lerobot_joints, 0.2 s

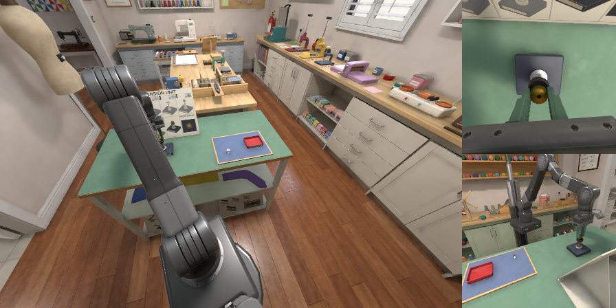R joints -6 53 58 0 69 -166, 694 4 112, -1 0 -100, -13 -99 0, 26. Torso joints 452. Base. Camera -96 -38 675, 61 -33 -72, -47 -88 0
{"j1.pos": -6.3, "j2.pos": 52.8, "j3.pos": 58.2, "j4.pos": -0.1, "j5.pos": 69.2, "j6.pos": -166.1, "grip.pos": 23, "t1.pos": 452.2, "forward.pos": 0.0, "left.pos": 0.0, "turn_left.pos": 0.0}

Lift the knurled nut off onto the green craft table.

{"j1.pos": -6.3, "j2.pos": 52.6, "j3.pos": 58.1, "j4.pos": -0.1, "j5.pos": 69.6, "j6.pos": -165.9, "grip.pos": 20, "t1.pos": 452.3, "forward.pos": -0.1, "left.pos": 0.2, "turn_left.pos": 0.0}
